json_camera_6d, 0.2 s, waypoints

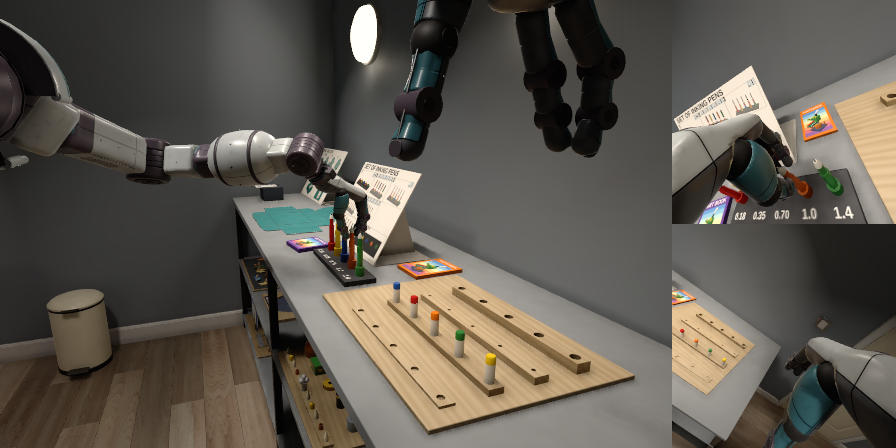R 115 -66 307, 2 97 23, 93 -10 35, 119, tips 21 -14 152, 30 130 154, 6 130 155. L 41 21 1163, 6 96 27, -79 21 -58, 17, tips 22 -40 154, 34 -77 155, 9 -77 154. Base. Camera 415, -2 -97 -23
{"right": {"position": [0.115, -0.066, 0.307], "rotation": [-0.368, -0.212, 0.905, 0.930, -0.102, 0.354], "gripper": 0.119, "thumb": [0.021, -0.014, 0.152], "index": [0.030, 0.130, 0.154], "middle": [0.006, 0.130, 0.155]}, "left": {"position": [0.041, 0.021, 1.163], "rotation": [0.616, 0.183, -0.766, -0.786, 0.213, -0.581], "gripper": 0.017, "thumb": [0.022, -0.040, 0.154], "index": [0.034, -0.077, 0.155], "middle": [0.009, -0.077, 0.154]}, "base": [0.000, 0.000, 0.000]}

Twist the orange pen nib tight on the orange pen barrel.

{"right": {"position": [0.115, -0.066, 0.307], "rotation": [-0.368, -0.212, 0.905, 0.930, -0.102, 0.354], "gripper": 0.119, "thumb": [0.021, -0.014, 0.152], "index": [0.030, 0.130, 0.154], "middle": [0.006, 0.130, 0.155]}, "left": {"position": [0.041, 0.021, 1.163], "rotation": [0.616, 0.183, -0.766, -0.786, 0.213, -0.581], "gripper": 0.008, "thumb": [0.022, -0.045, 0.154], "index": [0.034, -0.072, 0.155], "middle": [0.009, -0.072, 0.154]}, "base": [0.000, 0.000, 0.000]}
